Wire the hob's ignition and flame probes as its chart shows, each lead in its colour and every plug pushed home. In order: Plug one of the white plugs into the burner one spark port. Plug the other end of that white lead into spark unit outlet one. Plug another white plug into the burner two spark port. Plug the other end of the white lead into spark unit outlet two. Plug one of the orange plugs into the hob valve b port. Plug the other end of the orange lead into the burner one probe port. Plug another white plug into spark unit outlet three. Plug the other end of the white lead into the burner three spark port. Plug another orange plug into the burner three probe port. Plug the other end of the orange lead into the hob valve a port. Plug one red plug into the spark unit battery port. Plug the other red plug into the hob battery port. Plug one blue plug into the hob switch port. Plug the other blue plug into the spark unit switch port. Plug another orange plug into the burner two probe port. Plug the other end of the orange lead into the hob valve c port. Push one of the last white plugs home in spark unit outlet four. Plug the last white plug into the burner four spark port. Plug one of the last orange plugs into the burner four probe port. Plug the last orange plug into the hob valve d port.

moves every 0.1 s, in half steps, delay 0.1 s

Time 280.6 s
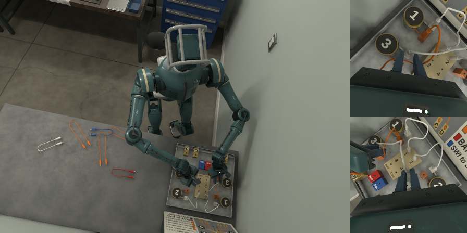C566 R577830282547584475449503414011e480775336 L616840294524583450406506466025e639787384

L493452522508500503500
R507498502500504500500 L500448518512502505500
R517498504500508500500e513488500 L506448516518506506505
R522498505498510501500 L509448511521508509500
R525500505498512501500 L509448508521510509500
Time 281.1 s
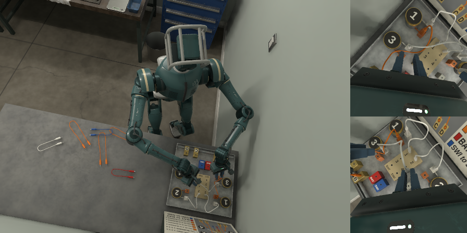C566 R578830283547584473447503416011e482774336 L615827300520589459405506469029e642781385

R528500502499514498500 L510446505517510504497
R528500499499514498500 L510446502511508504500
R530504495500516500500 L507446496507508502500
R534508494500518500500 L509446492506508500503
R537514494500518500500 L510446487504508502500
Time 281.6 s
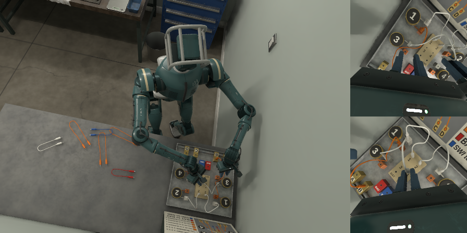C566 R585830282543584467436502423011e490773336 L618812300512594470403505478027e641773383

R536518493500516500500 L510446487503508500500e486464493
R532526494500512500500e546510508 L510448487502506499500
R526532493500508500500 L510452487500506500500
R518534493 L506464489
R509538495 L506478492500502500500
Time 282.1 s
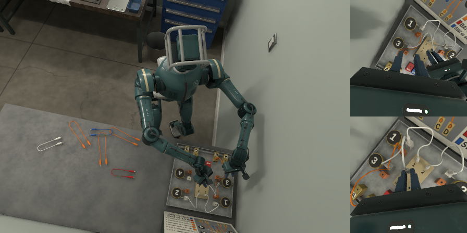C566 R594836280538584462426502432011e503776338 L621798296509595471401505485030e637764380

R505530496 L502486493
R503522497 L500490497
R502512499
hold
hold
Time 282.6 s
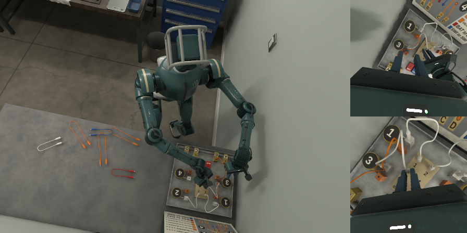C566 R596843279538584461426502433011e507780339 L621794295509595471401505486030e635762380

R500502500
R501506502
hold
hold
hold
R500504500
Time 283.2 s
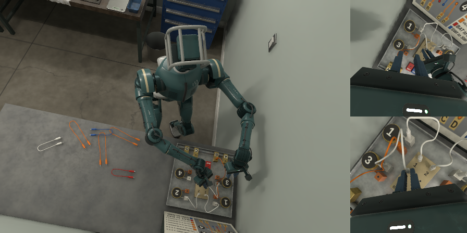C566 R596844279538584461426502433011e507781339 L622794295509595471401505486030e635762380

R500508500
R500512500
R500514500
R498514501
R498516501
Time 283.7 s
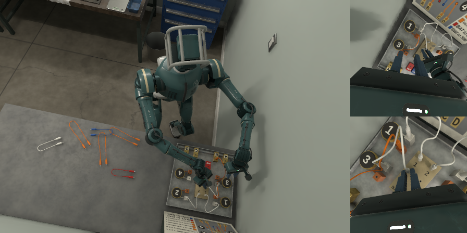C566 R596846279538584461426502433011e507782339 L622794295509595471401505486030e635762380

R500516500
R500514500
R500516500
R498518501
R498520501
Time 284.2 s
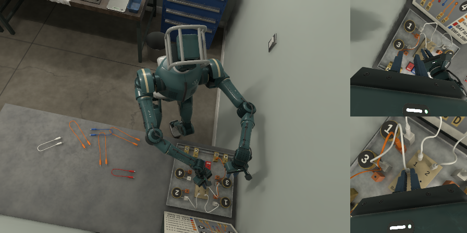C566 R596848279538584461426502433011e507783340 L621794295509595471401505486030e635762380

R500520500
R500518500
R500518500
R498522501
hold
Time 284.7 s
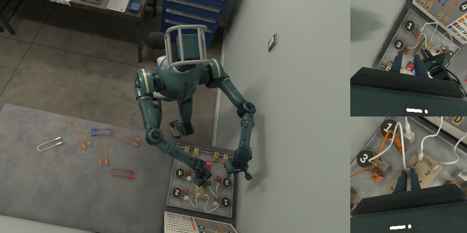C566 R596849279539583461426502432011e507784340 L621794295509595471401505486030e635762380

R498524501
hold
R498526501
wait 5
R500516500
R500508500
R500506500
hold
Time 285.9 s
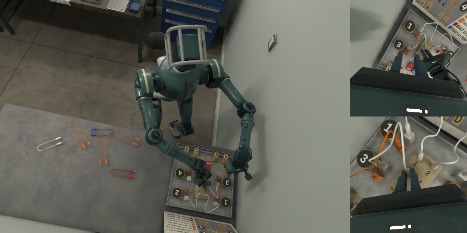C566 R596849279538584461426502432011e507784340 L622794295509595471401505486030e635762380

hold
hold
R500504500
R498500501
hold
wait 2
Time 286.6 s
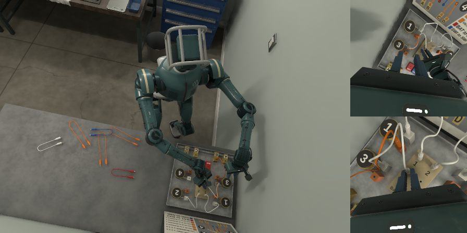C566 R596849279538584461426502432011e507784340 L622794295509595471401505486030e635762380

hold
hold
hold
hold
R498498501
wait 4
R498500501500500500515
R498500501500500500514
hold
hold
hold
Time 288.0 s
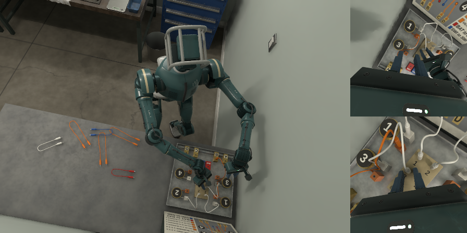C566 R596849279538584461426502432025e507784340 L622794295509595471401505486030e635762380

hold
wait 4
R495490504
R491478511
R483464517
R478452524501500502500
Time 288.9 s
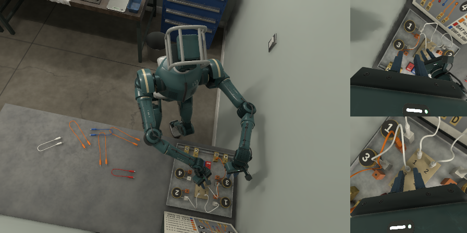C566 R594845281538584461426502432025e505782339 L622794295509595471401505486030e635762380

R466444532503496503500
R456438538504492505500e440454488
R447440540509486508500
R443442541513480512500
R445450537514476517500
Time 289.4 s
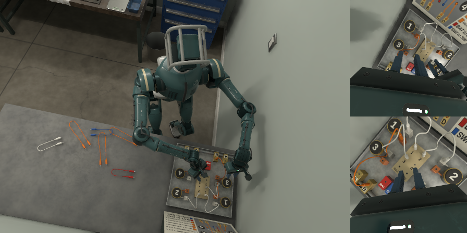C566 R583830291537587468432502427025e490772336 L622794295509595471401505486030e635762380

R448456534514474517505
R451462532514474517500
R453466528513474518500
R454472526513472521497
R458476525511472519500
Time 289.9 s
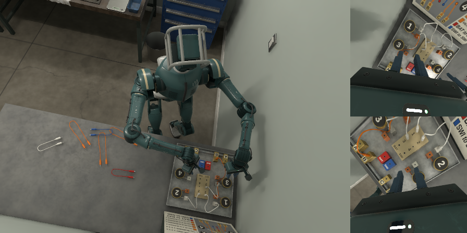C566 R568818301526596488453502412028e479763336 L622794295509595471401505486030e635762380

R461482523510472518500e494480502
R462486517509474519500
R465492514506474519500
R468498515506472519500
R468500512506472519500
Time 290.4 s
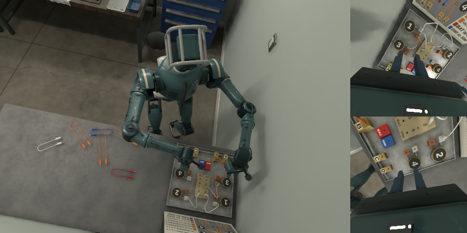C566 R558816307512599499475502403027e478760337 L622794295509595471401505486030e635762380

R469500510503472519500
R471500512502472517500
R472502511500472518500
R471502509500472518500
R472500508500470518500
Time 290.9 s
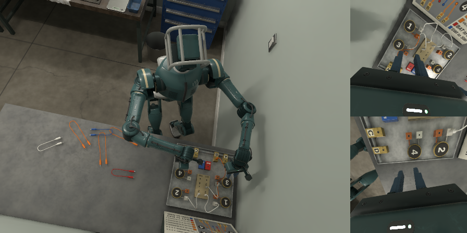C566 R549816310494600502501502400027e478759337 L622794295509595471401505486030e635762380

R471498506499472517500e503486503
R474498507497472518500
R474500507496472517500
R475500505496470517500
R474500504494470518500
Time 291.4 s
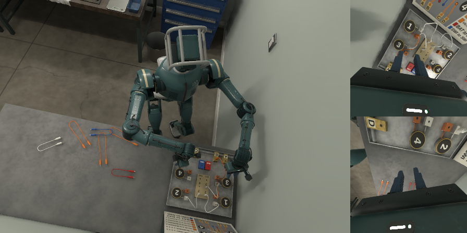C566 R541816312478597496528502404027e478756337 L622794295509595471401505486030e635763380

R477500504493472517500
R477500504493472514500
R479500503493472514500
R480500501490472513500
R480500501490470513500e488486505
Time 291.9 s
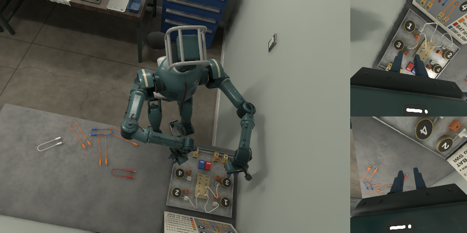C566 R535816313467593482554502416027e476754338 L621794295509595471401505486030e635763380

R480500501490470513500
R483500502491472511500
R484500500489470509500
R486500499489470509500
R486500499488470510500
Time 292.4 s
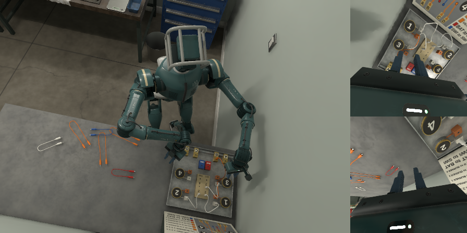C566 R530816313466586463575502434027e472751339 L622794295509595471401505486030e635763380

R487500500488470510500
R489500502488470508500
R489502499488470505500
R490502498488470505500
R492500499487470506500e475492508
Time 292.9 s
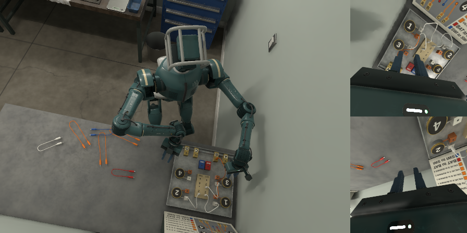C566 R526816312473578444591502459027e466751341 L622794295509595471401505486030e635763380

R494502500487470503500
R496502498487470503500
R495502497487470503500
R496502498489470502500
R497502500489470499500
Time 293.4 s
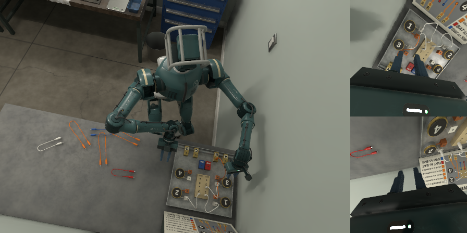C566 R525816311489569429599502486027e458750344 L622794295509595471401505486030e635762380

R500504500487468500500
R500504500487468500500
R503504500489470499500
R503504500489470496500
R503504500489468496500
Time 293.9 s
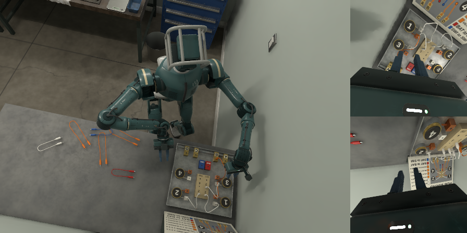C566 R526817311512561422599501516027e447754348 L622794295509595471401505486030e635762380

R501504502492472497500
R504504502493476498500
R504504502496482498500
R503502500496488498500
hold
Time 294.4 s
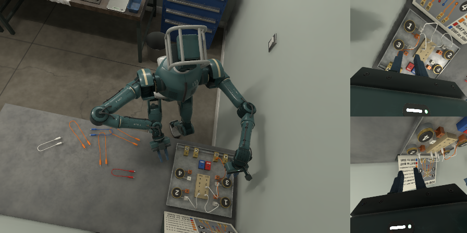C566 R528817312531555422593501538027e437758354 L622794295509595471401505486030e635762380

hold
hold
B500499500
B498498501
B497495501
B495493502
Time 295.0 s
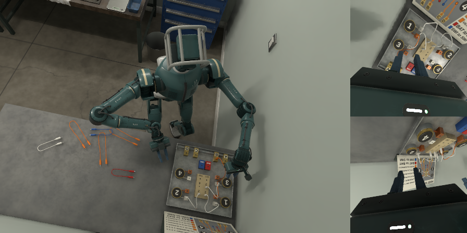C566 R527818312532554422592501539027e435759355 L621794295509595471401505486030e635762380

B494490503
B492488504
B491485504
B489483504
B488481505
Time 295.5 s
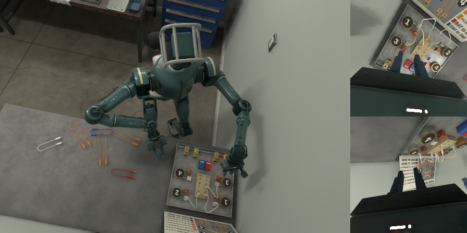C566 R521817314533554423592501540027e430759356 L615794298509595471401505484030e629762383

B486479506
B485477507
B484475507
B483473508
B482471508
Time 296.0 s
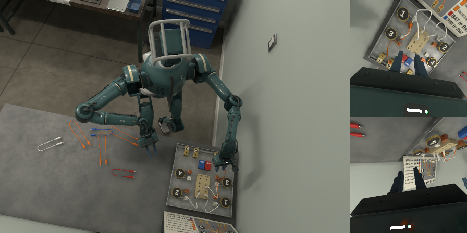C566 R510818318535554424591501542027e418759357 L604794304510595471402505482030e616762389

B481469509
B479468509
B478466509
B478465510
B478464510
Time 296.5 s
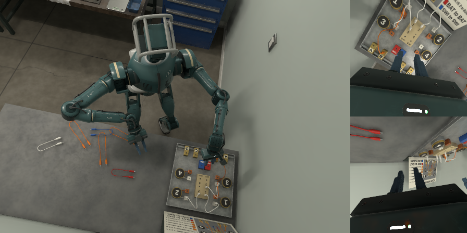C566 R494817322538554425589501545027e401759359 L589794312511595472402505479030e598762397

B477463510
B476462511
B475462511
B475461511
B475461511
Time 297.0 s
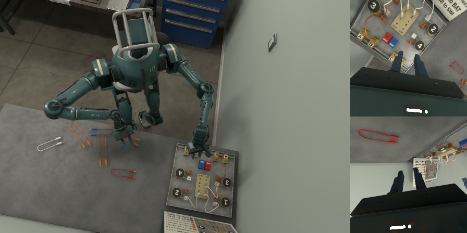C566 R475818327541554426587501549027e381759360 L570794321512595472403505475030e576762406

B475460511
B475460511
B475460511
B475461511
B476461511
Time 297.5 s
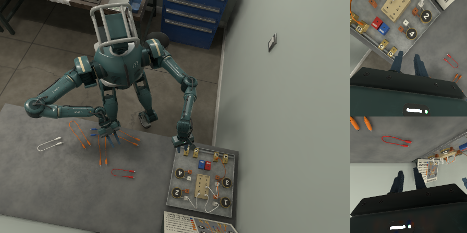C566 R455818331544554428585501553027e359759360 L550794329513595473405505470030e553762414

B476462511
B476462511
B477463511
B477464510
B478465510
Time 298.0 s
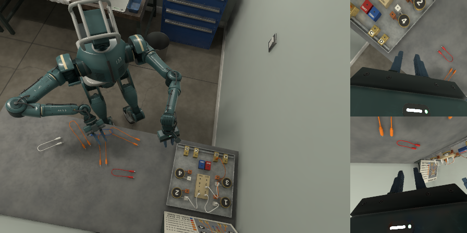C566 R436817334547554430583501556027e339759359 L531794336515595473406505466030e530762422

B479467509
B480469509
B481470509
B482471508
B483473507
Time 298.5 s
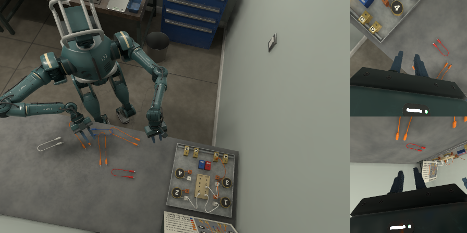C566 R419817336549554432581501559027e321759357 L514794342516595474407505463030e510762427

B484475507
B485477507
B487479506
B488481505
B489484504
